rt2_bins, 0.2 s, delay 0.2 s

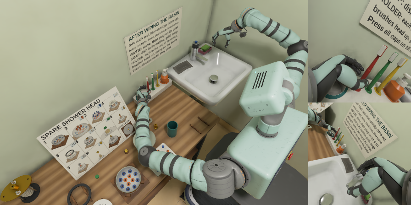R 522 -383 312, 0 0 -100, 94 34 0, 52, tips 12 7 105, 17 71 106, 3 71 105. L 725 17 87, 20 -95 -25, -98 -20 0, 24, tips 13 -21 104, 20 -58 105, 6 -58 105. Base. Camera 112 494 968, 46 -39 -80, -69 -73 -4

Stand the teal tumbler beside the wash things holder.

0 128 128 128 128 128 128 91 128 128 128 128 128 128 128 128 128 118 142 166 131 126 125 42 128 137 128 128 119 128 128 119 128 128 128 128
